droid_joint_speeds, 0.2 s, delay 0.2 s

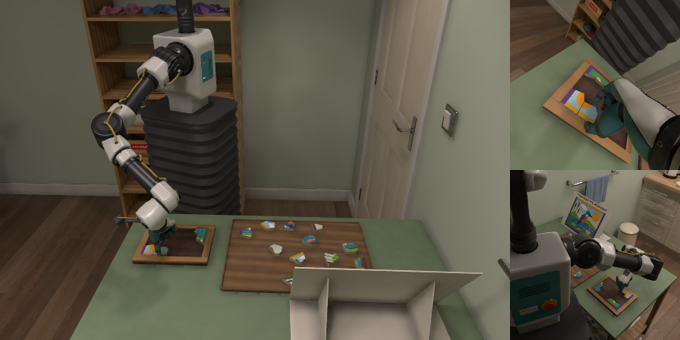R joints -21 64 78 96 -89 -135, 159 -535 47, 0 -1 -100, -45 89 -1, 29, tips 15 16 124, 15 77 126, 6 43 74, -10 40 66, -22 39 59. Torso joints 446. Base. Camera 874 -1346 898, -36 80 -48, 91 41 -1

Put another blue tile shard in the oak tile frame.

[0.23, -0.08, 0.27, 0.04, 0.11, 0.79, 0.73, 0.000, 0.000, 0.000, 0.000, 0.000, 0.000, 0.000, 0.000, 0.000, 0.000, 0.000, 0.000, 0.000, 0.000, 0.000, 0.000, 0.000, 0.000, 0.00]
